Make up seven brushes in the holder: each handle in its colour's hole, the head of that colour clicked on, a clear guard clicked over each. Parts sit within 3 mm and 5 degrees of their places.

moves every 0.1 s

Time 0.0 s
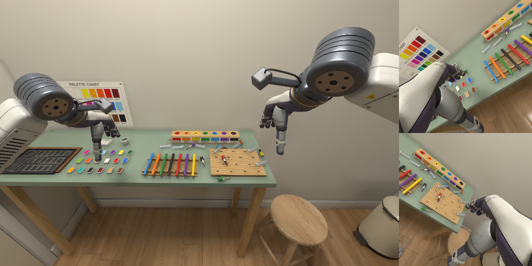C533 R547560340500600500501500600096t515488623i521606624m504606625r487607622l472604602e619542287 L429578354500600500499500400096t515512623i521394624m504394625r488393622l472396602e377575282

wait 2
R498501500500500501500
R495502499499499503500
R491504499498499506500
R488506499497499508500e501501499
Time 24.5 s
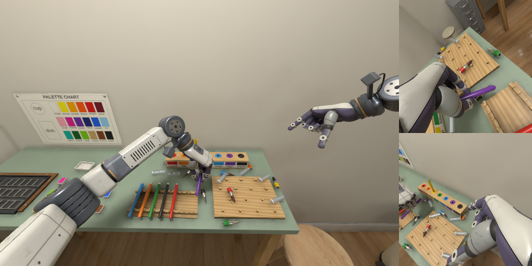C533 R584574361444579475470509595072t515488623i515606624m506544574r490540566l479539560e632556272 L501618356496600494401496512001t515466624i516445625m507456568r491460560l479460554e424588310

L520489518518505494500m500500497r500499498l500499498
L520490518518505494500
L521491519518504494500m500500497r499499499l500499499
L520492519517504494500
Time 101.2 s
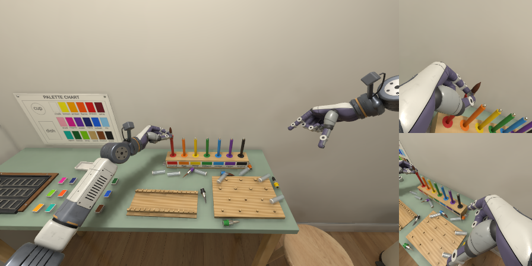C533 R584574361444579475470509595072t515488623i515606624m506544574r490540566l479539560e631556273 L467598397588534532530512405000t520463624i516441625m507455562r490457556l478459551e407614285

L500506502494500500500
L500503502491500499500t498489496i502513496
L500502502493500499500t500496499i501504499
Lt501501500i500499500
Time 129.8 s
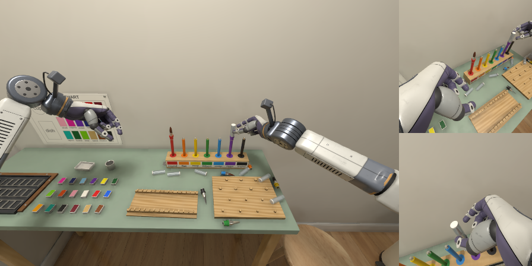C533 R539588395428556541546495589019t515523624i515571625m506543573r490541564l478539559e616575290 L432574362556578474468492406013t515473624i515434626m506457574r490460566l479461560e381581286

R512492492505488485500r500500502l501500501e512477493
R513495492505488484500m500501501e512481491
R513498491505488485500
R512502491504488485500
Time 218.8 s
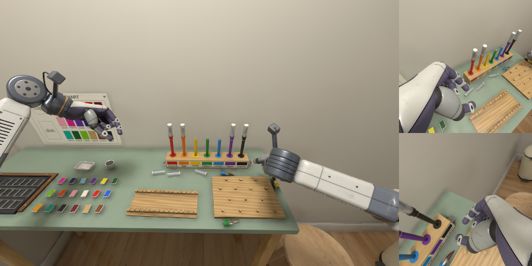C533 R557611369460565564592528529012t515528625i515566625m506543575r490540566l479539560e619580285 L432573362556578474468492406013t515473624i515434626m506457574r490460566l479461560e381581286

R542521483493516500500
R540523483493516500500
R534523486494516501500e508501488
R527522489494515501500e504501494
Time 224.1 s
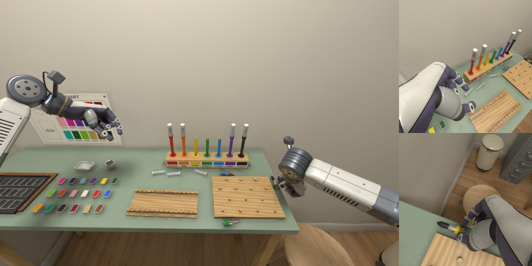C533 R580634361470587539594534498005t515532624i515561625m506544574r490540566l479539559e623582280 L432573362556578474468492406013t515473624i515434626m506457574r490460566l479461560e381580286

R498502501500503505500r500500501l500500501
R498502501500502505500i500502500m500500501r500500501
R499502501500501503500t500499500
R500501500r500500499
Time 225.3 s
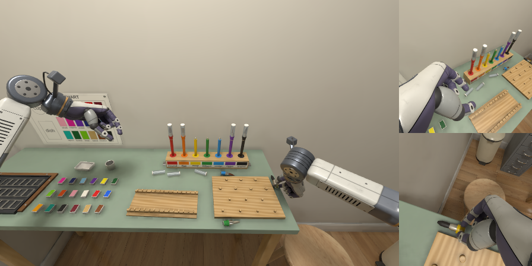C533 R579634362466585540592540495001t515534624i516557626m506544573r490540565l478539559e623582279 L432573362556578474468491406013t515473624i515434626m506457574r490460566l479461560e381580286

Rt500509498i501492497m500500497r500500497l501500497
Rt500507498i501493498m500500497r500500497
Rt500505498i501495498m500500497r500500497l501501498
Rm500500497r500501498l500501498
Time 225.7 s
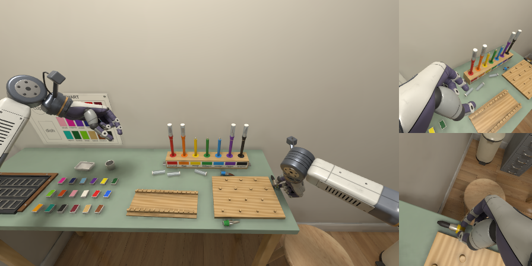C533 R579634362466585540592540495001t515534624i516557626m507544569r490540561l479540555e623582279 L432573362556578474468492406013t515473624i515434626m506457574r490460566l479461560e381580286

Rt501505499
hold
R500498500
R499497500
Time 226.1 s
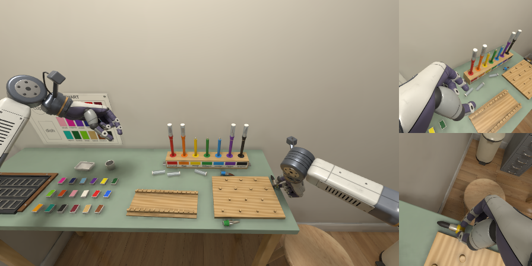C533 R579634362466585540592540495002t515534624i516557625m507544567r490541560l479541554e623582279 L432573362556578474468491406013t515473624i515434626m506457574r490460566l479461560e381580286

R499496500
R499497500
hold
hold
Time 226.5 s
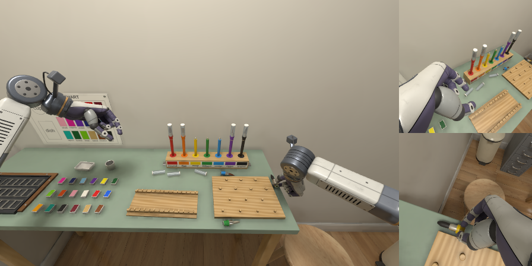C533 R578633362466585540592540495001t515534625i516557625m507544567r490541560l479541554e623581279 L432573362556578474468491406013t515473624i515434626m506457574r490460566l479461560e381580286

hold
R499496500500499499500
R497491500500497498500
R492486498501493495500
R487484495501489493500
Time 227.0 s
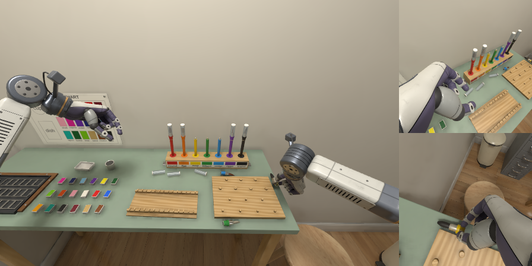C533 R577630361467586539593536500001t515534625i516557625m507544567r490541560l479541554e623580280 L432573362556578474468491406013t515473624i515434626m506457574r490460566l479461560e381580285

R482486492501486491500
R480490491500484490500
R480494490500484490500
R479497490501484490500
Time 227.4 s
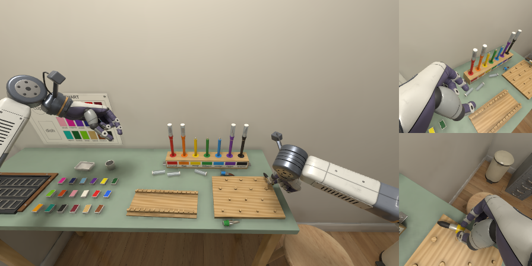C533 R570625358471590533595524520001t515534625i516557625m507544567r490541560l479541554e622579282 L432573362556578474468491406013t515473624i515434626m506457574r490460566l479461560e381580286

R479500489501484490500
R479503489501485490500e495498507
R482508490500487491500
R485512491500489493500
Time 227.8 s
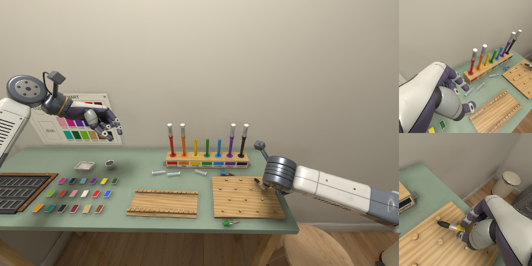C533 R561627353477593529591510540001t515534625i516557625m507544567r490541560l479541554e619579285 L432574362556578474468491406013t515473624i515434626m506457574r490460566l479461560e381581286

R491512495500494496500
R497509498
R500504500500500500500
hold
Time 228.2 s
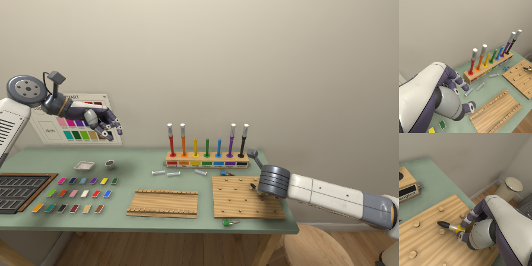C533 R559631351479594527589507545001t515534625i516557625m507544567r490541560l479541554e618581286 L432574362556578474468491406013t515473624i515434626m506457574r490460566l479461560e381581285

hold
Rt501505499i500497500
Rt500502500i500499500
Rt500499500i500501500
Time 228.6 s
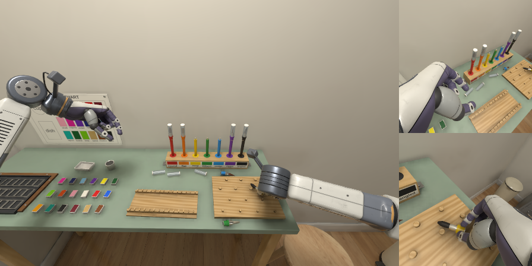C533 R559630351479594527589507545002t515534625i516558626m507544567r490541560l479541554e618581286 L432574362556578474468491406013t515473624i515434626m506457574r490460566l479461560e381581285

Rt500496500i500502499
Rt500494499i500505499
Rt500494500i499507500m500500502r500500502l500500502
Rt500497500r500499504l500500503
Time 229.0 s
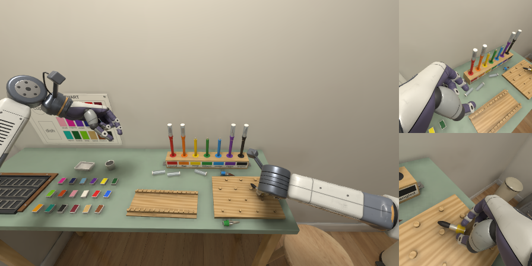C533 R559630352479594527589507545008t515529624i516561625m507544567r490541560l479541554e618581286 L432574362556578474468491406013t515473624i515434626m506457574r490460566l479461560e381581285

Rm500500502r500499504
Rm500500502
R500495501497500498500i500501500m500500502r500500502l500500501
R499490502494499496500m500500502
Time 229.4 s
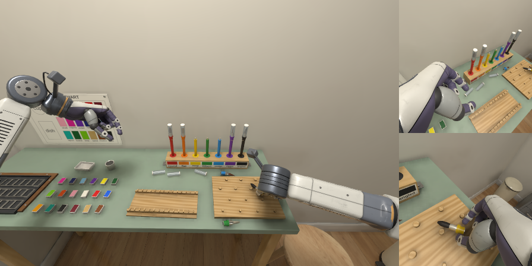C533 R559630352480594526589506545012t515527624i515565625m507544571r490540564l478541557e618580286 L432574362556578474468491406013t515473624i515434626m506457574r490460566l479461560e381581286

R498486503490499494500m500500502l500499501
R497486504487499492500m499500502r500500501l501499502
R497486505485499490500m499500502
R496488505485498490500m500500502e479482524
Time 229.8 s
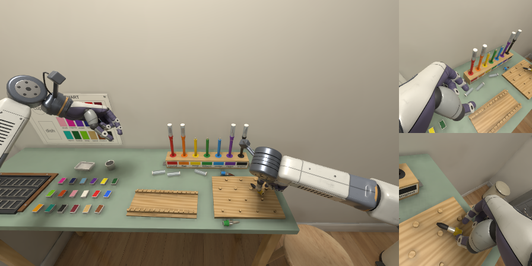C533 R559624352490599510589505546012t515527624i515566625m506543573r490540566l479539559e612577293 L432574362556578474468491406013t515473624i515434626m506457574r490460566l479461560e381581285

R495488506485498490500e479474524
R495488507485498490500e477474523
R494491508485499490500e474476522
R494495509485499490500e471480521
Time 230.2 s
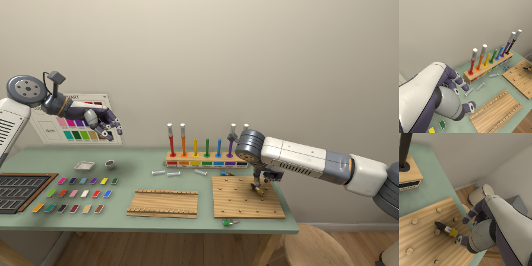C533 R557620354504599488588502547012t515527624i515566625m507543574r491540566l479539559e602567303 L432574362556579474468491406013t515473624i515434626m506457574r490460566l479461560e381581286

R494502508485499490500e470482519
R496509506485499491500e470485517
R497513504487499492500e472490514
R498512503490499493500e477492510
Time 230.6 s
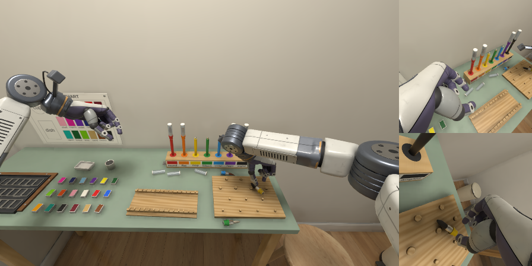C533 R556622356517593468588501548012t515527624i515566625m507543574r491540566l479539559e590561310 L432573362556578474468491406013t515473624i515434626m506457574r490460566l479461560e381580286

R499509501494499496500
hold
hold
R501500500500500500500
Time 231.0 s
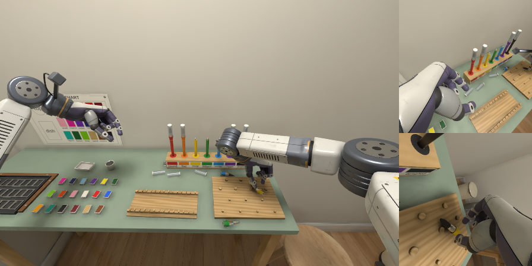C533 R556625356521591463587500549012t515527624i515566625m507543574r491540566l479539559e587560311 L432574362556578474468491406013t515473624i515434626m506457574r490460566l479461560e381581285

hold
R500503500
R500509500e496496502
R501514500e494494503
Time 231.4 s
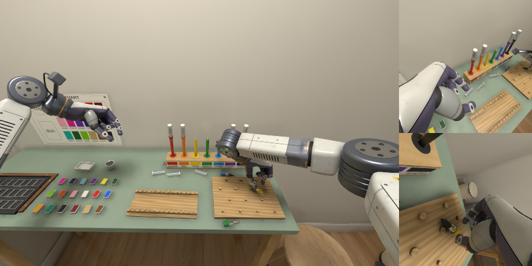C533 R556626356521590463587500549012t515527624i515566625m507543574r491540566l479539559e586560312 L432574362556578474468492406013t515473624i515434626m506457574r490460566l479461560e381581285

R501516500500500500500e494493503
R501514500e494495503
R500511500e494497503
R500507501500500500500t500505500i500495500e496499502
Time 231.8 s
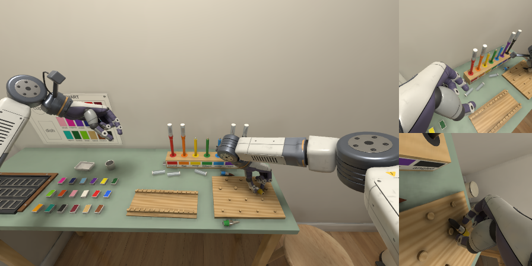C533 R556632356521590463587500549012t515527624i515566625m507543574r491540566l479539559e584557313 L432573362556578474468491406013t515473624i515434626m506457574r490460566l479461560e381580285

R500505500e497501502
Rt500506500i500495500
Rt501505500i501493500
Rt501505500i501493500
